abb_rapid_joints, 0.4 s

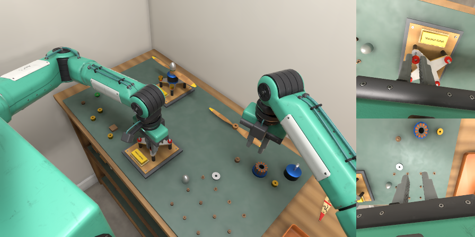R joints 83 48 -73 107 88 -103 59, 563 -238 216, -1 0 -100, -2 -100 0, 25. L joints 73 26 -82 119 77 -98 83, 436 40 109, -1 1 -100, 15 99 1, 15. Torso joints 679. Base. Camera 109 -305 769, 54 40 -74, 61 -79 1
T_ROB_R: MoveAbsJ [82.6,47.8,-73.1,106.8,88.5,-102.5,59.4], vmax, fine, tool0;
T_ROB_R: g_MoveTo 24.6;
T_ROB_L: MoveAbsJ [73.0,26.0,-82.1,119.5,76.9,-98.0,83.2], vmax, fine, tool0;
T_ROB_L: g_MoveTo 14.7;
Set_torso [678.8];
Set_base [0.0,0.0,0.0];

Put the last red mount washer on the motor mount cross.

T_ROB_L: MoveAbsJ [71.6,26.1,-83.3,119.1,74.9,-97.0,82.8], vmax, fine, tool0;
T_ROB_L: g_MoveTo 0.5;
Set_base [0.0,-0.1,0.0];
